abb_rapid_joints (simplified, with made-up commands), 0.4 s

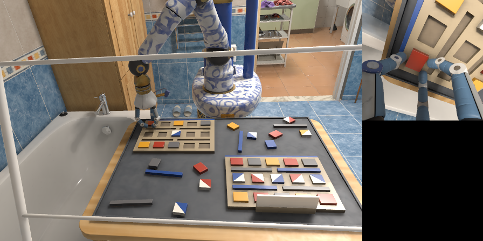R joints 16 30 -34 115 23 44 -62, 350 -283 38, -3 1 -100, 100 -4 -3, 35, tips 0 -42 148, 15 9 145, -15 9 146. Torso joints 471. Base. Camera 1232 -4 593, -84 -14 -52, -12 99 -8
MoveAbsJ [15.9,30.2,-34.2,114.9,23.3,43.6,-61.8], v10, fine, tool0;
g_MoveTo 35.5;
Set_thumb [0.0,-41.8,147.7];
Set_index [15.1,9.5,145.4];
Set_middle [-14.9,9.4,146.2];
Set_torso [470.9];
Set_base [0.0,0.0,0.0];

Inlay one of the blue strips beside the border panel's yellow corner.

MoveAbsJ [15.9,30.2,-34.3,114.8,23.3,43.7,-61.7], v10, fine, tool0;
g_MoveTo 43.2;
Set_thumb [0.0,-42.5,147.1];
Set_index [22.6,13.2,145.9];
Set_middle [-21.8,12.7,146.2];
Set_base [-0.1,0.2,0.0];
